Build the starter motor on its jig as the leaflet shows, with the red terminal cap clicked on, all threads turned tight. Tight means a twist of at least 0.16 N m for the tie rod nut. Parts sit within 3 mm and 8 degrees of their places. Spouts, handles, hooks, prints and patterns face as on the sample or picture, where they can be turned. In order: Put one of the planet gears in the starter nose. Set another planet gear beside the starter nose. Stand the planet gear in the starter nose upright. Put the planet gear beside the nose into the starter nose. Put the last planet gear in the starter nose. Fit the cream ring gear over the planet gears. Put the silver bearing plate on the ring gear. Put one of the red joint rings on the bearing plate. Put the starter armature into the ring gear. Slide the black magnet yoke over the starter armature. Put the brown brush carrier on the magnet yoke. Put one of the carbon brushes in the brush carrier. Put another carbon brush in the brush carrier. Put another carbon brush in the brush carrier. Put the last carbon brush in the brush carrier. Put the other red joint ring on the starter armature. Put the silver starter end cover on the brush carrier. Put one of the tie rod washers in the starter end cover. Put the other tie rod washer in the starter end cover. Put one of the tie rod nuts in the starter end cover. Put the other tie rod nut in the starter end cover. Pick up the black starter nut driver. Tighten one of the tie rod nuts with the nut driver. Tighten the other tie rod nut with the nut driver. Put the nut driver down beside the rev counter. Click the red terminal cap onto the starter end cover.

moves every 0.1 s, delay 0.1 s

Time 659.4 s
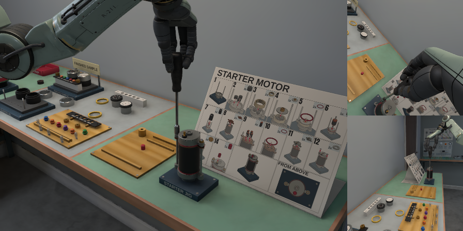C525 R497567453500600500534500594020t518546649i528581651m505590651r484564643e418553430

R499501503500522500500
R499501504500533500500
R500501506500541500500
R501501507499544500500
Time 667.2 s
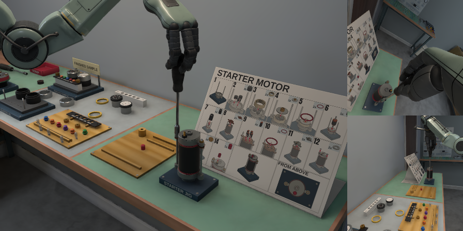C525 R502567457500600500559500419015t519549648i529578651m505588650r484564643e412556458

Rt498493501i500502500m500502500
Rt499494500i500504500m500504500
Rt499494500m500505500
Rt499492500i500502500m500502500
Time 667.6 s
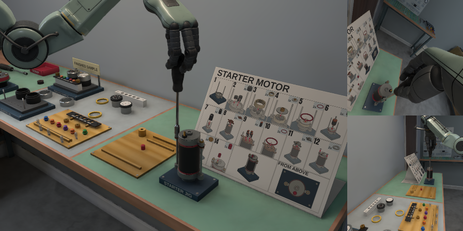C525 R502567457500600500559500419023t518544649i529581651m505591650r484564643e412556458

Rt498495501i499500500m500499500
Rt499498500i499500499
Rt499502500m500498500
hold
hold
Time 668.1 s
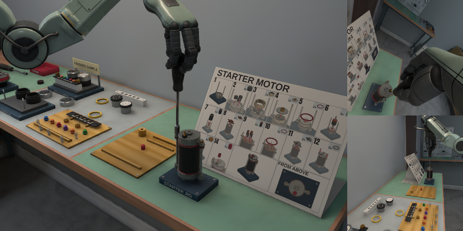C525 R502567457500600500559500419027t517540649i528582650m505590650r484564643e412556458

R499500500500490500500
R497500500500478500500
R495500500500468500500
R494500500501460500500
